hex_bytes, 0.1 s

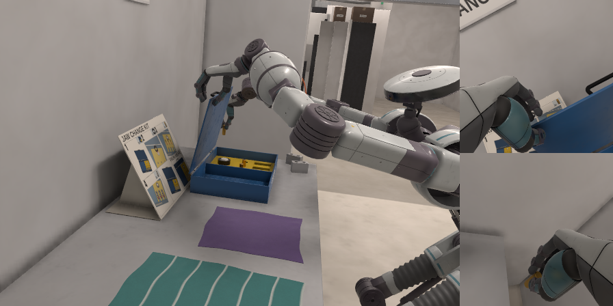R 11 458 2125, -5 100 5, -68 -7 73, 6, tips 22 44 153, 34 69 154, 8 72 154. L -53 235 1532, -25 95 17, 94 28 -18, 25, tips 22 -37 153, 34 -82 154, 9 -83 155. Base. Camera 598, 2 27 96, 100 -8 0

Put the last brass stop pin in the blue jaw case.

85E70E7F380180879FFFF80080080080080080080080080080472483478F79A804C9B800800800800800800800800800800800800
